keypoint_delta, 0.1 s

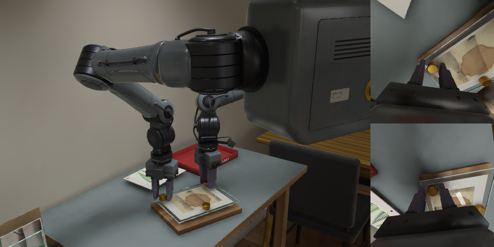R 69 625 1220, 0 100 0, 51 0 -86, 36. L -82 626 1129, 0 100 0, 96 0 -28, 36. Base. Camera 682, 0 32 95, 100 1 0

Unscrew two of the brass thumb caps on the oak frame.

R500500500525500507474500492 L500500500486500477513500523 B500500500
